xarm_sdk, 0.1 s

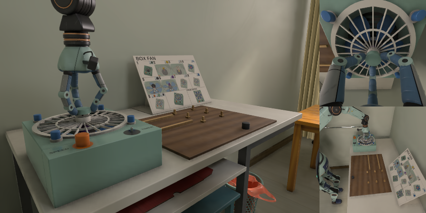R 530 334 135, 5 0 -100, 51 86 3, 37, tips 0 -27 146, 25 15 146, -20 11 146. Base. Camera -21 526 255, 76 -62 -22, -63 -77 -2
arm.set_servo_cartesian([529.6, 334.2, 135.3, 178.5, 2.6, 149.1])
arm.set_gripper_position(222)
arm.move_thumb(0.0, -27.0, 146.4)
arm.move_index(25.4, 14.5, 146.1)
arm.move_middle(-20.5, 11.5, 145.6)
base.move(0.0, 0.0, 0.0)

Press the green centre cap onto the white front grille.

arm.set_servo_cartesian([529.6, 334.2, 131.3, 178.3, 2.7, 149.1])
arm.set_gripper_position(129)
arm.move_thumb(0.0, -23.2, 145.2)
arm.move_index(21.9, 10.8, 145.1)
arm.move_middle(-19.8, 11.1, 145.2)
base.move(0.1, 0.1, 0.0)
